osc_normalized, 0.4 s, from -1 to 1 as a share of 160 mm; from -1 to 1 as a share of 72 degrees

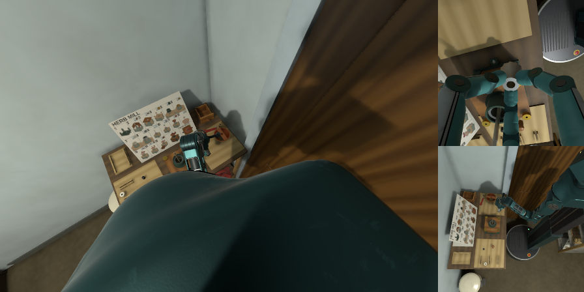R 401 -135 997, 0 -1 -100, -73 69 -1, 14, tips 0 -15 151, 13 8 151, -13 8 151. Base. Camera 83 -35 1699, 38 -25 -89, -55 -84 0

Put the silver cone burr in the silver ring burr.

[0.209, 0.426, 0.299, 0.000, 0.000, 0.000, 1.00, 0.000, 0.000, 0.000, 0.000, 0.000, 0.000, -0.005, -0.001, 0.006, 0.000, 0.000, 0.000]
